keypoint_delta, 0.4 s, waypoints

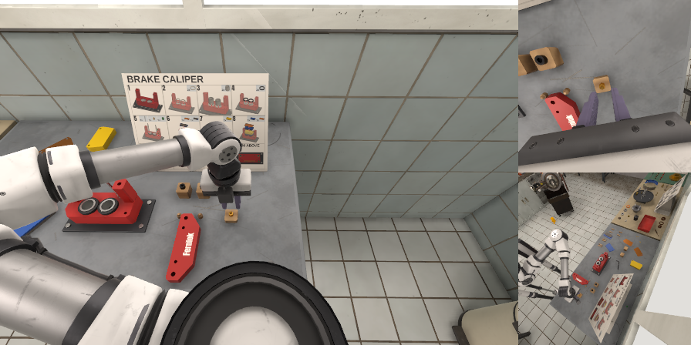R -74 530 310, 1 100 0, 100 -1 0, 25. Base. Head -3 52. Camera 605, 0 79 62, 100 0 0

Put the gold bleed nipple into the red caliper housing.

R495547499498499500498500499 B500500500
